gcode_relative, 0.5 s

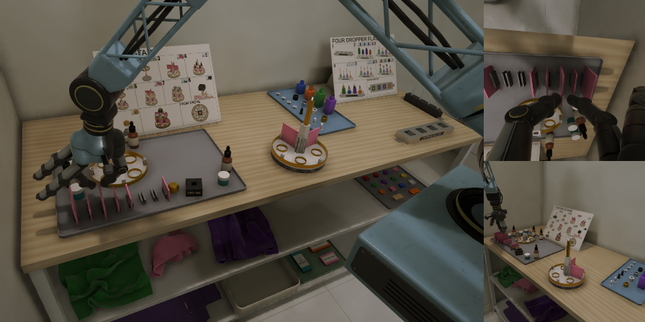R 730 455 107, 19 9 -98, 17 98 12, 8, tips 0 -17 176, 30 122 159, 0 15 178, -30 125 157. Camera 40 601 684, 60 -53 -60, -60 -79 10

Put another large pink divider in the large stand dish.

G91 G1 X-0.3 Y-1.0 Z-12.4 A-0.5 B0.5 C0.0 S7.8
